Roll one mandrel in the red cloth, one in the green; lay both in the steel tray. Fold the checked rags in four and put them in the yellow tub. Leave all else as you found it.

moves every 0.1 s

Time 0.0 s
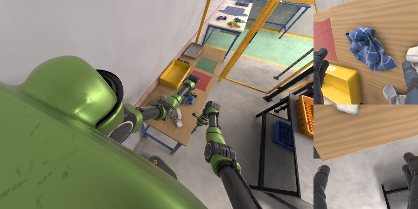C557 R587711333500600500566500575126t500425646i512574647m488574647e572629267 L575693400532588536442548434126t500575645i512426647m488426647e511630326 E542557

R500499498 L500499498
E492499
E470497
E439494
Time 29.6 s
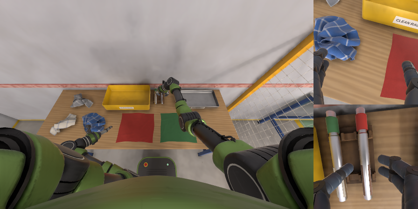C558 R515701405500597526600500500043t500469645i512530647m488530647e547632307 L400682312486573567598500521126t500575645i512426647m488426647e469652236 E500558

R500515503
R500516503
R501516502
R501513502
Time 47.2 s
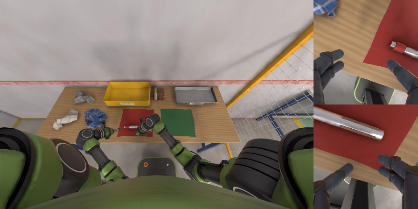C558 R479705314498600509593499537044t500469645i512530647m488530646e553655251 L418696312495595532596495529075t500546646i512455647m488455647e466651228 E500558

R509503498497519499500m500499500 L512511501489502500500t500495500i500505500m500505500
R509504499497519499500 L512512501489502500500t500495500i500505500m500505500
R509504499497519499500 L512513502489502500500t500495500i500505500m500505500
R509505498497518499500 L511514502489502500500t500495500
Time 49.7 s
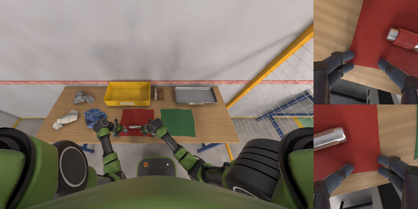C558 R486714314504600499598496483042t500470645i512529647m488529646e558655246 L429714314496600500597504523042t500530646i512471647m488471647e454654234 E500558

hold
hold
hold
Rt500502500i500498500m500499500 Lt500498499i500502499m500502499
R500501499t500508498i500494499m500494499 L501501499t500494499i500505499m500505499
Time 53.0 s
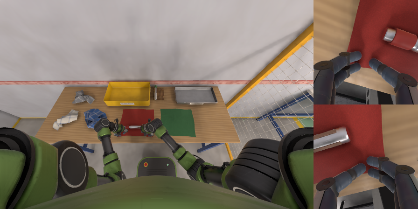C558 R484715314504600499598496483000t500494641i512508643m488508643e557655247 L430715314496600500597504523013t500514644i512484646m488484646e453654233 E500558

Rt500491505i500506503m500507503 L501500499t500501501i500502501m500502501
Rm500506503 Lt500499500i500500501m500500501
R500499499t500499501i500500501m500500501 L501499499t500502502i500500501m500500501
R499500499t500502499i500497499m500498499 L502499499t500498499i500503499m500503499
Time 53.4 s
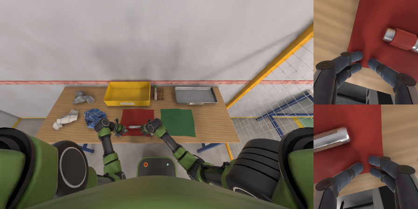C558 R484715314504600500598496483010t500487645i512514646m488514646e557655247 L430715315496600500597504523009t500512644i512486646m488486646e454654233 E500558

Rt500500501i500499500m500498500 Lt500490496i500509497m500509497
Rt500503499i500497499m500498499 Lt500484492i500514494m500514494
Rt500507497i500494498m500494498 Lt500488494i500510496m500510496
R500500499t500499500i500501500m500501500 Lt500507505i500496503m500496503
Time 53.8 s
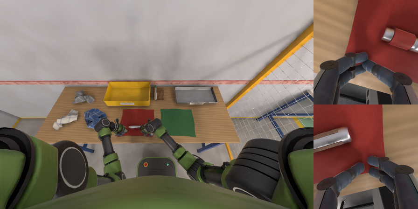C558 R484715314504600499598496483003t500490644i512510645m488511645e557655247 L430715314496600500597504523000t500502640i512495643m488495643e454654233 E500558

Rt500504499i500497499m500497499 L501500499t500506503i500497502m500497502
Rt500497503i500501502m500501502 Lt500508505i500496503m500496503
Rt500501500i500498500m500499500
Rt500509496i500492497m500493498 L501499499m500498501
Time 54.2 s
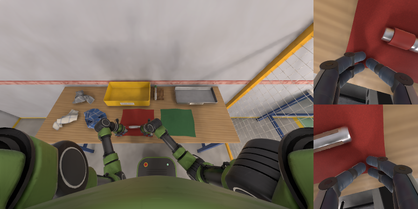C558 R484715314504600500598496483001t500491644i512509646m488510646e557655247 L430715315496600500597504523001t500509644i512491646m488491646e454654233 E500558

R500500500t500497502i500501501m500500501
Rt500500502i500498501m500498501 Lt500497501i500505500m500504500
Rt500499503i500499502m500499502 L501500499
R500500499t500503501i500496501m500497501 Lt500496500i500505500
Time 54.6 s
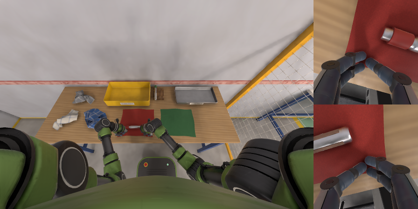C558 R484715314504600500598496483000t500493645i512507646m488508646e557655248 L431715315496600500597504523000t500508645i512493647m488493646e454654233 E500558

R500500499t500504500i500495500m500496500 Lt500495500i500505500m500505500
Rt500505500i500495500m500495500 L501501500t500495500i500505500m500505500
Rm500495500 Lm500505500
Rt500506497i500494497m500495498 Lt500494497i500506497m500505498
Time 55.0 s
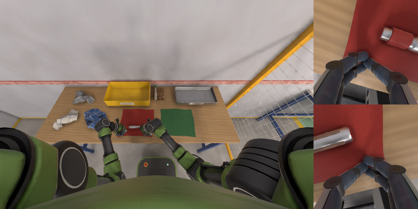C558 R483714315504600500598496483000t500495646i512504648m488505648e556655248 L431714315496600500597504523000t500504646i512496648m488496647e453654233 E500558

Rt500519490i500484492m500485493 L500501499t500482490i500516492m500515493
Rt500528481i500476486m500477487 Lt500472481i500524486m500523486
Rt500530479i500475485m500476485 Lt500471479i500525485m500524485
R500500499m500477486 Lt500473481m500523486
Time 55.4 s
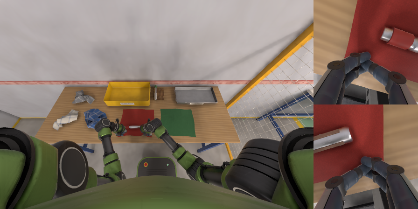C558 R484715314504600499598496483000t500502643i512499645m488499645e557655247 L431715315496600500597504523000t500498642i512501645m488501645e454654233 E500558

Rt500523483i500479487 Li500521487m500520488
Rt500520486i500483490m500483490 Lt500478485i500519489
Ri500485491m500485491
Lt500508504i500493503m500494503
hold
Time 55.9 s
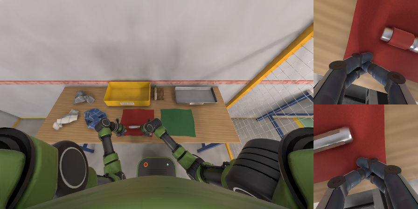C558 R483715314504600499598496483000t500507640i512493642m488495642e557655248 L431715315496600500597504523000t500498642i512503645m488501645e454654233 E500558

Rt500488505i500511504m500509504 Li500493502
Lt500479486i500518489m500518489
Ri500510504 Lt500475483i500522487m500522487
Rm500508504
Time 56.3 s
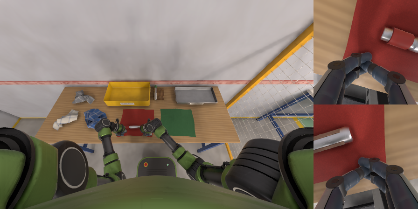C558 R483715314504600499598496483000t500504641i512496643m488496643e557655248 L431715315496600500597504523000t500497642i512503644m488501644e454654233 E500558

Ri500508504 Lt500478484
Rt500490503i500509504m500509504 Lm500518489
Lt500509504i500492503m500493503
Lt500509503
Rt500492503 Lt500509503i500492503
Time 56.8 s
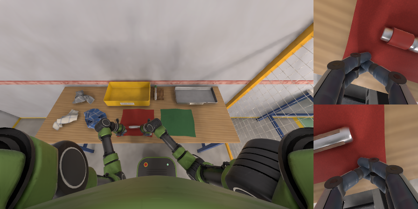C558 R483715314504600499598496483000t500503640i512495642m488495642e557655248 L431715315496600500597504523000t500499643i512500645m488499646e454654233 E500558

Lt500486491i500512493m500513493
Rt500492503 Lt500476484i500521488m500521488
Ri500510505 Lt500477484m500520488
Rt500491503m500510505
Lt500478485m500518489
Rt500491502i500511505 Lt500509504i500491503m500493503
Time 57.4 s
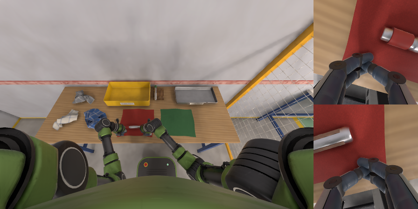C558 R483715314504600499598496483000t500502640i512494642m488495642e557655248 L431715315496600500597504523000t500497642i512504644m488502644e454654233 E500558

hold
Lt500509503m500493503
Ri500512506m500512506 Lt500489494i500509496m500509495
Rt500492502 Lt500479486i500518490m500518489
Rt500491502 Lt500477484i500520489m500521488
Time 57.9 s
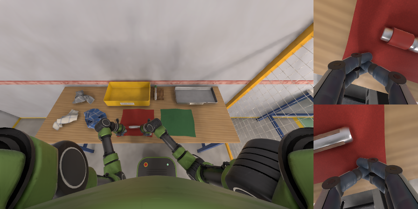C558 R483715314504600499598496483000t500501639i512493641m488494642e557655248 L431715315496600500597504523000t500497642i512503644m488501644e454654233 E500558

Lm500519489
hold
Rt500491502 Lt500508503i500492503m500494503
Lt500509503i500491503m500493503
hold
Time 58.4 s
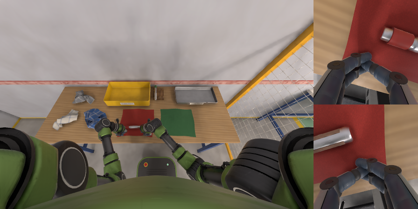C558 R483715314504600499598496483000t500499638i512492641m488492641e557655248 L431715315496600500597504523000t500500642i512501644m488499645e454654233 E500558

Lt500486492i500511495m500511494
Lt500477484i500519489m500520488
Lt500477484i500519489m500520488
Lt500478485
Li500517490
Lt500500501i500498501m500499500
Lt500504502i500495502m500496502
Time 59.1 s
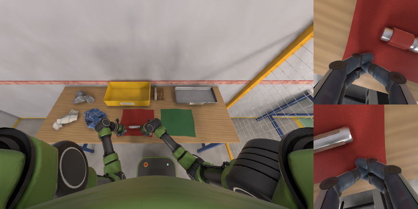C558 R483715314504600499598496483000t500499638i512492641m488492641e557655248 L431715315496600500597504523000t500498642i512504643m488502644e454654233 E500558

Lt500506502i500492503m500495502
Lt500506502m500496502
Lt500506502i500494502
Lt500493497i500506498m500506497
Lt500483490i500514493m500515492
Lt500477484i500520489m500520488
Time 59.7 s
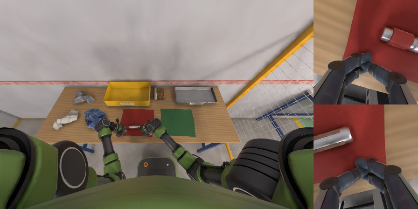C558 R483715314504600499598496483000t500499638i512492641m488492641e557655248 L431715315496600500597504523000t500498642i512503644m488501644e454654233 E500558

hold
hold
Lt500507503i500493503m500495502
Ri500515507 Li500492503m500494503
Lt500506502m500495502
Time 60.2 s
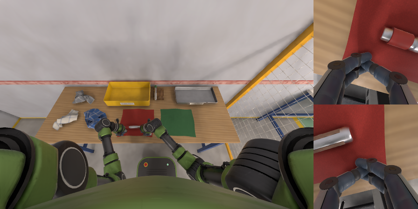C558 R483715314504600499598496483000t500499638i512492641m488492641e557655248 L431715315496600500597504523000t500500642i512501645m488499645e454654233 E500558

Lt500503500i500496501m500498500
Lt500483489i500514493m500515492
Lt500477484i500519489m500520488
Rt500492503 Lt500479487i500517490m500517490
R501498499 L500498499t500481488i500515491m500515491
R501496499t500493502 L500496499t500481487m500515491
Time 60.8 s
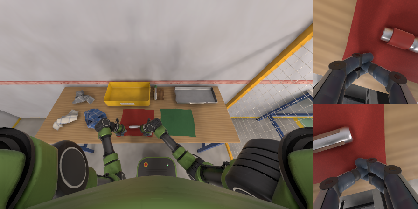C558 R483715314504600499598496483000t500499638i512492641m488492641e557655248 L431715315496600500597504523000t500497641i512504643m488502644e454654233 E500558

R501494499t500490503i500517508m500517508 L501494499t500489492i500507495m500508495
R500493499t500484504i500522508m500522508 L501493499t500502500i500496501m500497501
R500494499500502500500t500479504i500525508m500525508 L501494499500498500500t500519503i500481504m500483503
R500495499500505500500t500481504i500526508 L500495499500496499500t500514503i500486504m500488503
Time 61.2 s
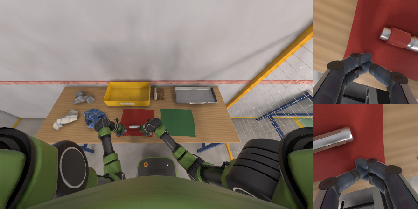C558 R483713314504600500598496482000t500498637i512492640m488493640e557655248 L431713315496600500597504524000t500500641i512501643m488499644e454654233 E500558

R501497499500508500500t500477505m500529508 L500496500500493499500t500521503i500479504m500481503
R501497499500510501500t500483504i500525507m500518504 L500497500500491499500t500513503i500486503m500490502
R501498500500511501500t500490502i500514502m500511501 L500497500500489500500t500512501i500488501m500489501
R501498500500512501500t500494502i500511500m500508500 L500498500501489500500t500506501m500494500
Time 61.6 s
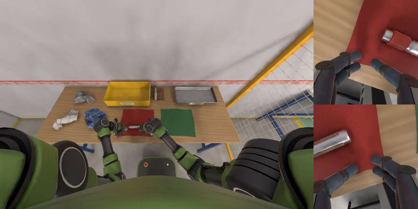C558 R484712314503600499596496472026t500477642i512519648m488520648e557655247 L431712315497600499594503533018t500518644i512483647m488483647e454654232 E500558

R501498500501512500500i500506500m500505500 L499498500501489500500t500507501i500493500m500493500
R501498500501512500500t500496501i500505499m500505499 L499498500501489499500t500505501i500495500m500495500
R501499501501512501500t500498501m500503499 L499498500500489499500t500505501i500495500m500495500
R501499501500512501500t500497501i500504499m500504499 L499499501500489499500t500504500i500496499m500496499
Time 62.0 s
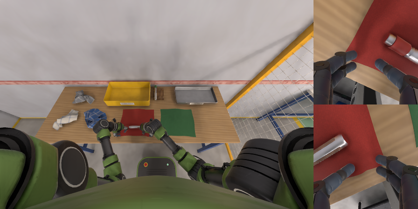C558 R484711315503600499591497458038t500472644i512526648m488526648e558655246 L430711315498600499589502545033t500526645i512476647m488476647e455653231 E500558

R502499501500511501500 L499499501500490500500t500504500i500496499m500496499
R501499501501510500500t500498501i500503500 L499499501501491500500t500503500i500496500m500496500
R501499501501508500500 L499499500501493500500i500497500m500497500
R501499501501506500500i500501500 L500499500500494500500
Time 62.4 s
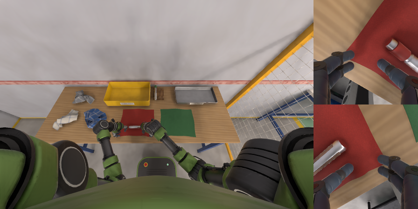C558 R484711316502600499585498447043t500469645i512529647m488529647e559655245 L430711316498600499584502555041t500529645i512472647m488472647e456653230 E500558

L500499500
Rt500501500i500500499
hold
hold
R501501499 L500501499
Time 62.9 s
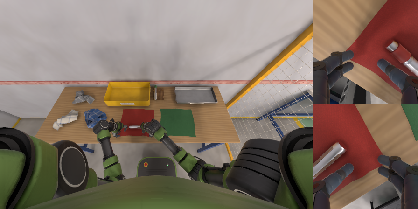C558 R484711316502600499583498445043t500470645i512529646m488529647e559655245 L430711316498600499582502558042t500530645i512471647m488471647e456653230 E500558

R501502499 L500502499
R501504499 L500504499
R500505499 L501505499
R500506499 L501506499
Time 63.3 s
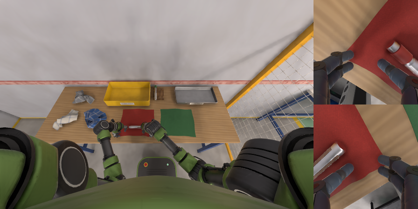C558 R484713316502600499583498445042t500470645i512529646m488529647e559655245 L430713316498600499582502557042t500530645i512471647m488471647e456653230 E500558

R500506499 L501506499
R500505499 L500505499
R500503499 L500503499
hold
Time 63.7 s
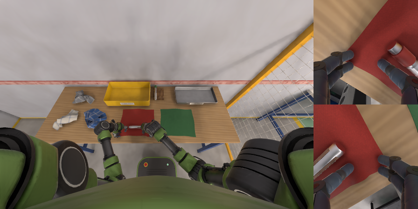C558 R484715316502600499583498445042t500470645i512529646m488529647e559655245 L430715316498600499582502557042t500530645i512471647m488471647e456653230 E500558

R501501499
hold
Rm500500499
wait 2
R500500499t500503500i500498500m500497500 L501500500t500498500i500502500m500502500
R499500500t500510498i500493499m500492499 L502500500t500493499i500506499m500506499
Rt500520493i500485496m500484496 L502500501t500498500i500502500m500502500
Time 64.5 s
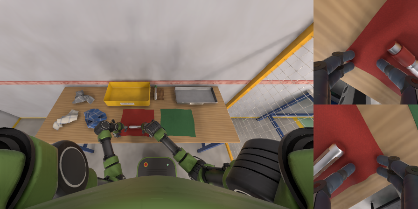C558 R484715316502600499583498445033t500475645i512526646m488524646e559655245 L430715316498600499582502557036t500526645i512474646m488474646e456653230 E500558

R498500501t500529488i500477493m500477493 L502500501t500490497i500508498m500508498
Rt500522491m500481494 L502500501t500499500i500502500m500502500
R498499501t500489506i500507504m500507504 L503500501t500495499i500504499m500504499
R498499500t500480510i500513506m500514506 Lt500501502i500501501m500501501
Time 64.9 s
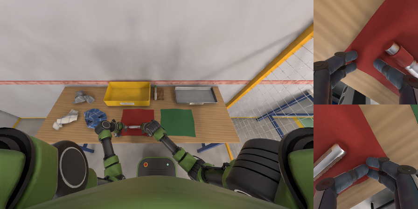C558 R483715317502600499583498445006t500490641i512513644m488512644e558655246 L431715317498600499582502557027t500522644i512478646m488478646e455653230 E500558

R498500500 L503499500t500496499i500504499m500504499
R499500500 Lt500489497i500510498m500510498
Lt500502501i500500501m500500501
Rt500497501
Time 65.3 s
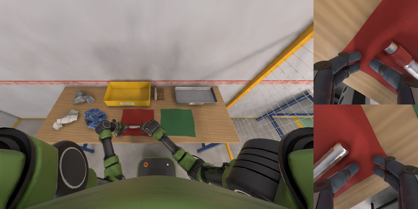C558 R483715317502600499583498445025t500479645i512522647m488521647e557655247 L431715317498600499582502557019t500518644i512482646m488482646e455653230 E500558

Rt500497501
Rt500496501
hold
Lt500502501i500499500m500499500
Rt500497501
L501501500t500503501
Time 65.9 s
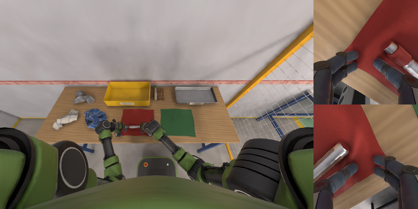C558 R482715317502600500583498445028t500477646i512522647m488521647e557655247 L431715317498600499582502557027t500522645i512478647m488478647e455653230 E500558

hold
Rt500497500
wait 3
Lt500503501
Rt500499501m500501500
hold
Lt500504501
R501502499t500500501 L500503500
R501503499 L500503500500500500500
hold
Rt500499500
hold
Rt500499500
hold
Rt500502500i500499500m500498500 Lt500499500i500502500m500502500
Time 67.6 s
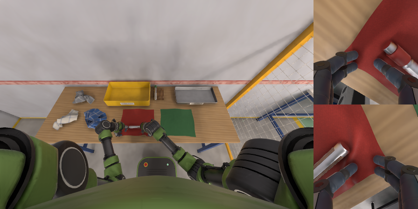C558 R482715317501600500583499445028t500476645i512522647m488522647e557655247 L431715318499600499582501557027t500523645i512478647m488478647e455653230 E500558

R500502500t500507498i500494498m500494498 L501503500t500495499i500505499m500505499
Rt500515495i500489497m500489497 L502503500t500488496i500510497m500509497
R499502500t500522491i500483494m500483494 L503502501t500481493i500515495m500515495
R498501501t500523489i500481493m500481493 Lt500477489i500518493m500518493
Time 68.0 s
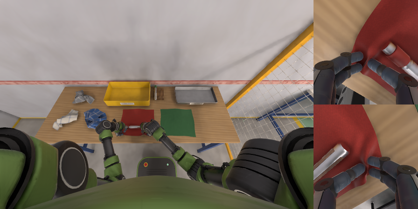C558 R482715317502600499583498445000t500494639i512509643m488509643e557655247 L432715318499600499582502557002t500508641i512490643m488490643e455653230 E500558

Rt500515493m500486495 L503500501t500484493i500513495m500513495
R498499500t500508498i500491498m500492498 Lt500492497i500508498m500508498
R498499500t500505499i500494499m500494499 L503499500t500498501i500504500m500504500
Rt500503500i500495499m500496499 L502499500t500500502i500502501m500502501
